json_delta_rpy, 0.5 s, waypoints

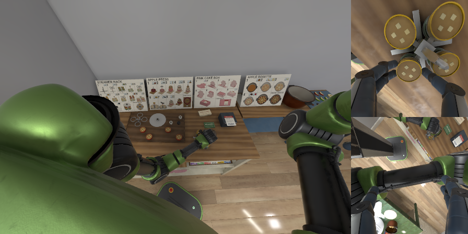R 274 -203 1500, 0 0 -100, 100 0 0, 126, tips 0 -75 146, 12 74 147, -12 74 147. L 534 37 855, 0 0 -100, 100 -8 0, 48, tips 0 33 145, 12 -32 147, -12 -32 147. Base. Head 33 54. Camera 96 39 1706, 49 32 -81, 54 -84 0

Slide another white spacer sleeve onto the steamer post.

{"left": {"position": {"x": 1.2, "y": 3.1, "z": 25.6}, "rotation": {"roll": 0.0, "pitch": 0.0, "yaw": 0.2}, "grip": 0.42, "thumb": {"thumb_x": 0.0, "thumb_y": 1.5, "thumb_z": 0.1}, "index": {"index_x": 0.0, "index_y": -2.4, "index_z": 0.0}, "middle": {"middle_x": 0.0, "middle_y": -2.5, "middle_z": 0.0}}}
